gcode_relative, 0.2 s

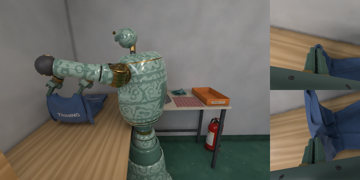R 406 191 1080, 62 25 -74, 35 -94 -2, 3. L 605 268 1079, 58 25 -77, 36 -93 -4, 3. Base. Camera -289 814 1357, 38 -87 -31, -92 -38 -4

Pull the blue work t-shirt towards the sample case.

T1 G91 G1 X2.6 Y-7.1 Z-0.5 A0.1 B0.0 C-0.8 S5.5
T2 G91 G1 X3.9 Y-10.9 Z-0.3 A0.0 B0.0 C-0.8 S5.7
M100 (base) 0.0 1.6 0.7
